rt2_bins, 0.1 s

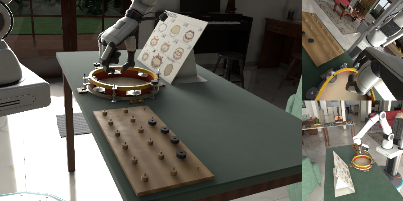R 449 -74 100, 1 2 -100, -100 -6 -1, 19, tips 24 38 155, 24 95 156, 9 62 105, -14 57 94, -31 55 85. Base. Camera -146 -936 426, 61 69 -38, 76 -64 6

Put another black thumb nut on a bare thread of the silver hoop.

0 124 108 128 128 128 121 220 128 128 128 128 128 128 128 128 128 128 128 128 128 128 128 128 128 128
